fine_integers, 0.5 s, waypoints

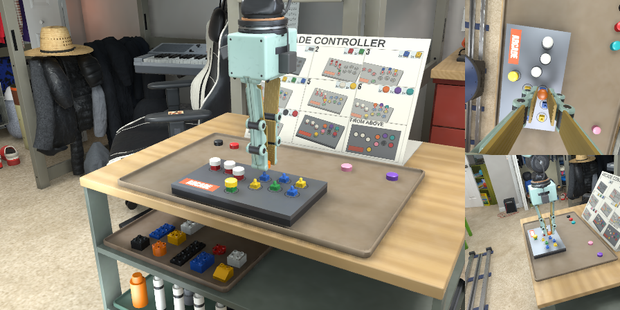R 777 144 83, 0 0 -100, 100 -1 0, 23. Camera 35 -286 418, 77 53 -36, 55 -83 -4
77705,14402,8252,-22293,-22085,19,2289

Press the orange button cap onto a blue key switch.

77709,14399,6852,-22353,-22017,-28,17
